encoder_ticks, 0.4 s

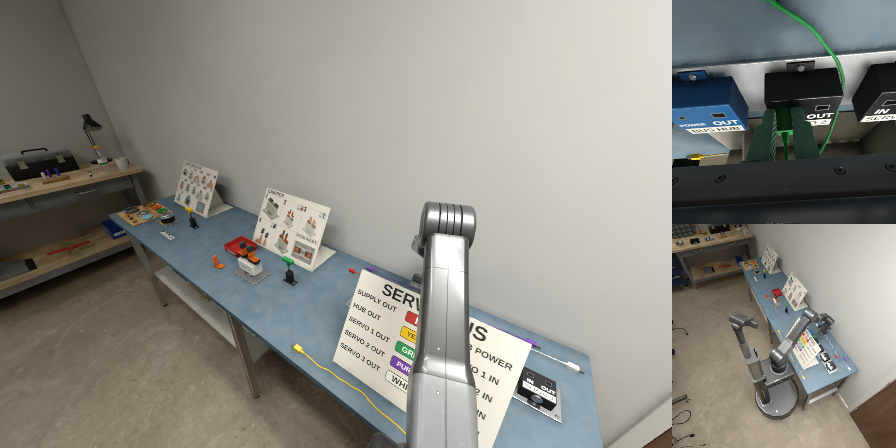R joints -20 66 55 12 93 -163, 559 166 62, -59 1 -81, -1 -100 0, 15. Torso joints 538. Base. Camera -96 53 755, 71 50 -50, 58 -82 0
1819,2804,2675,2186,3100,197,15,538,0,0,2048

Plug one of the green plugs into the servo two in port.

1816,2796,2687,2180,3087,202,28,537,0,0,2048
